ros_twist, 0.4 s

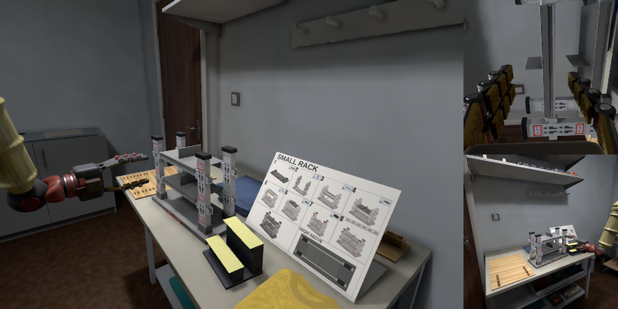R 540 475 247, 99 13 -1, -1 0 -100, 69. Base. Camera 370 -264 514, 56 78 -29, 82 -58 1

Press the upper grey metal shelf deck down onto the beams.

twist: {linear: {x: -0.027, y: -0.003, z: 0.006}, angular: {x: 0.00, y: 0.00, z: 0.00}}
gripper: {position: 0.070}
cmd_vel: {linear: {x: 0.000, y: 0.000}, angular: {z: 0.000}}
